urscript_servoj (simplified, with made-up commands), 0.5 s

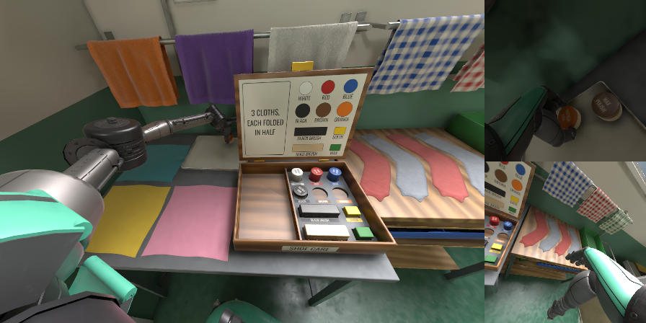R joints 50 113 -18 122 104 -69 24, 405 -377 339, 0 0 -100, 100 0 0, 96, tips 15 -12 123, 21 106 124, 4 106 125, -13 107 122, -28 104 102. L joints 86 45 -94 54 56 -42 50, 709 420 35, 9 7 -99, -92 -37 -11, 26, tips 15 -19 124, 16 -75 125, 6 -44 63, -10 -42 57, -22 -41 51. Torso joints 234. Base. Head 26 35. Camera 139 38 491, 65 36 -67, 43 -90 -6
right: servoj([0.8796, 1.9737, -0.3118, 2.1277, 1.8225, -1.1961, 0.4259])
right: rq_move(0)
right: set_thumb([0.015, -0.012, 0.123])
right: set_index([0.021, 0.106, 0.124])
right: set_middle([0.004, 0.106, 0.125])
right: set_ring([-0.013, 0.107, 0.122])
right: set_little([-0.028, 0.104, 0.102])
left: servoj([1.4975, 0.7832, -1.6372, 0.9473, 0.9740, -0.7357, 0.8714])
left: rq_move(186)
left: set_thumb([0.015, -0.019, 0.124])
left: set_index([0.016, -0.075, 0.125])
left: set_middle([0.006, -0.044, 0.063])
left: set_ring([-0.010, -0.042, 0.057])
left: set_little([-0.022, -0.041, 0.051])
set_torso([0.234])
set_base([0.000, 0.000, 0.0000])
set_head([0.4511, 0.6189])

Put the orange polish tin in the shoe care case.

right: servoj([0.8809, 1.9742, -0.3131, 2.1280, 1.8229, -1.1957, 0.4255])
left: servoj([1.5144, 1.1151, -1.6170, 1.3600, 0.9214, -0.7919, 0.9055])
left: rq_move(225)
left: set_thumb([0.017, -0.039, 0.119])
left: set_index([0.018, -0.055, 0.121])
left: set_ring([-0.011, -0.043, 0.056])
left: set_little([-0.021, -0.041, 0.052])
set_base([0.000, 0.000, -0.0001])
